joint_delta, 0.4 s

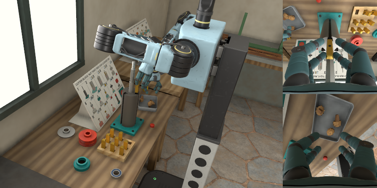R joints 77 65 -125 125 53 -57 -143, 295 -247 130, 0 0 -100, -81 -59 0, 44, tips 19 -30 131, 19 30 131, -19 30 131, -19 -30 131. L joints 97 10 -107 127 -105 79 -151, 285 -17 298, 21 1 -98, 0 100 1, 23, tips 19 19 131, 19 -20 131, -19 -15 130, -19 14 130. Torso joints 811. Base. Camera -81 1073 954, 26 -80 -53, -92 -37 11

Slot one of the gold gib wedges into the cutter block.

R500500500500500500500501t500500500i500500500m500500500r500500500 L488496480495477490506501i500500500m500515494r500484493 B500500500
